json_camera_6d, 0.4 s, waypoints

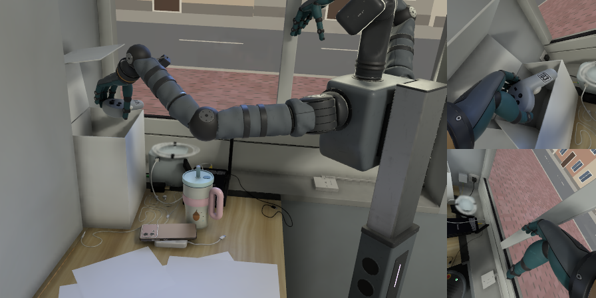R 273 -373 1306, -4 92 39, -63 -33 70, 96, tips 15 -12 123, 21 106 124, 4 106 125, -13 107 122, -28 104 102. L -311 -118 1177, -18 86 48, 69 46 -56, 72, tips 15 -6 125, 21 -95 125, 4 -91 125, -12 -86 121, -28 -89 109. Camera 712, 4 -92 -39
{"right": {"position": [0.273, -0.373, 1.306], "rotation": [-0.775, 0.215, -0.595, -0.631, -0.327, 0.703], "gripper": 0.096, "thumb": [0.015, -0.012, 0.123], "index": [0.021, 0.106, 0.124], "middle": [0.004, 0.106, 0.125], "ring": [-0.013, 0.107, 0.122], "little": [-0.028, 0.104, 0.102]}, "left": {"position": [-0.311, -0.118, 1.177], "rotation": [0.702, -0.230, 0.674, 0.688, 0.462, -0.560], "gripper": 0.072, "thumb": [0.015, -0.006, 0.125], "index": [0.021, -0.095, 0.125], "middle": [0.004, -0.091, 0.125], "ring": [-0.012, -0.086, 0.121], "little": [-0.028, -0.089, 0.109]}}

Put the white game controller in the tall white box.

{"right": {"position": [0.274, -0.373, 1.306], "rotation": [-0.774, 0.214, -0.595, -0.631, -0.327, 0.703], "gripper": 0.096, "thumb": [0.015, -0.012, 0.123], "index": [0.021, 0.106, 0.124], "middle": [0.004, 0.106, 0.125], "ring": [-0.013, 0.107, 0.122], "little": [-0.028, 0.104, 0.102]}, "left": {"position": [-0.352, -0.041, 1.183], "rotation": [0.604, -0.209, 0.769, 0.791, 0.280, -0.544], "gripper": 0.058, "thumb": [0.017, -0.046, 0.117], "index": [0.021, -0.068, 0.125], "middle": [0.004, -0.077, 0.124], "ring": [-0.012, -0.082, 0.121], "little": [-0.028, -0.089, 0.109]}}
